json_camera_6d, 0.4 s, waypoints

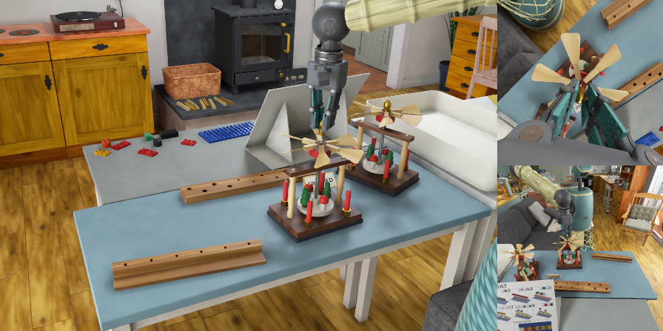R 180 -108 1163, -1 89 46, -84 -25 48, 16. Base. Camera 705, 1 -89 -45
{"arm": {"position": [0.180, -0.108, 1.163], "rotation": [-0.539, 0.378, -0.753, -0.842, -0.254, 0.476], "gripper": 0.016}, "base": [0.000, 0.000, 0.000]}

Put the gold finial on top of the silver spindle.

{"arm": {"position": [0.179, -0.088, 1.174], "rotation": [-0.540, 0.378, -0.753, -0.842, -0.254, 0.476], "gripper": 0.000}, "base": [0.000, 0.000, 0.001]}
